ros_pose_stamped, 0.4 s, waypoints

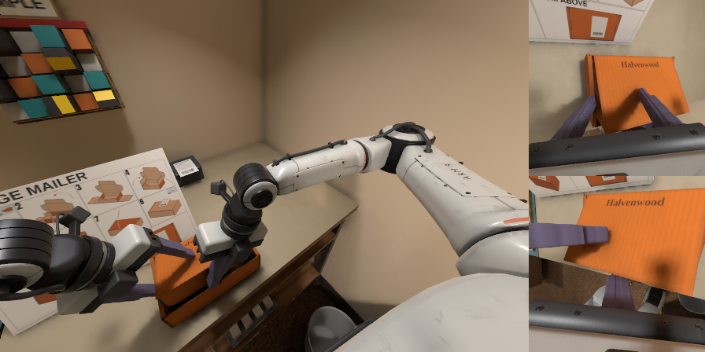R 346 -8 914, -1 43 -90, 12 -90 -43, 0. L 399 71 925, 20 -36 -91, 24 -88 40, 89. Base. Camera 147 -38 1339, 71 -34 -62, -44 -90 0
right_pose: {position: {x: 0.3456, y: -0.0085, z: 0.9139}, orientation: {x: -0.974, y: -0.061, z: -0.009, w: 0.219}}
right_gripper: {position: 0.0000}
left_pose: {position: {x: 0.3988, y: 0.0710, z: 0.9247}, orientation: {x: 0.968, y: 0.142, z: 0.076, w: 0.195}}
left_gripper: {position: 0.0891}
base: {forward: 0.0000, left: 0.0000, turn_left: 0.000}

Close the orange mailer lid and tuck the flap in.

right_pose: {position: {x: 0.3280, y: -0.0444, z: 0.9239}, orientation: {x: -0.973, y: -0.071, z: -0.010, w: 0.217}}
left_pose: {position: {x: 0.3988, y: 0.0665, z: 0.9087}, orientation: {x: 0.984, y: 0.142, z: 0.056, w: 0.092}}
left_gripper: {position: 0.0897}
base: {forward: 0.0002, left: 0.0001, turn_left: 0.000}
